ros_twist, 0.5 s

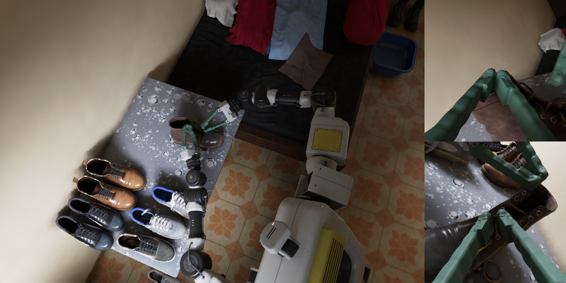R 678 -434 129, 58 77 -25, 62 -22 75, 6. L 740 -379 193, 54 -84 5, -58 -41 -71, 0. Camera 352 135 1540, 17 -34 -93, -93 -38 -4

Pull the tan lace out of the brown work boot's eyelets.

right_twist: {linear: {x: 0.000, y: 0.000, z: 0.000}, angular: {x: 0.00, y: 0.00, z: 0.00}}
right_gripper: {position: 0.008}
left_twist: {linear: {x: 0.000, y: 0.000, z: 0.000}, angular: {x: 0.00, y: 0.00, z: 0.00}}
left_gripper: {position: 0.000}
